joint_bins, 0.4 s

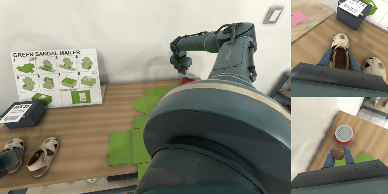R joints 16 103 -44 64 84 -62 78, 248 -822 121, -9 -48 -87, -98 22 -2, 27. L joints 82 11 -110 75 -145 36 -108, 629 -44 29, 68 -36 -64, -47 -88 -1, 47. Torso joints 355. Base. Head -60 38. Camera 72 -74 496, 40 -68 -61, -86 -50 0

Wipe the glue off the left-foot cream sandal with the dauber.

133 146 125 199 115 140 145 1 128 128 128 128 128 128 128 86 128 128 128 128 128 128
